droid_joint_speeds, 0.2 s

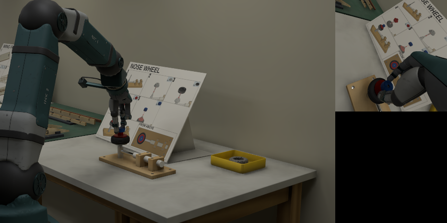R joints -34 14 101 28 0, 522 331 956, 0 0 -100, 83 56 0, 16, tips 17 24 125, 15 67 126, 7 44 72. Torso joints 477. Base. Camera -364 -1057 1314, 60 78 -18, 80 -61 2

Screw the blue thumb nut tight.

[0.00, 0.00, 0.00, 0.00, 0.00, 0.85, -0.061, 0.015, 0.000, 0.061, -0.021, 0.000, 0.000, 0.000, 0.000, 0.000, 0.000, 0.000, 0.00]
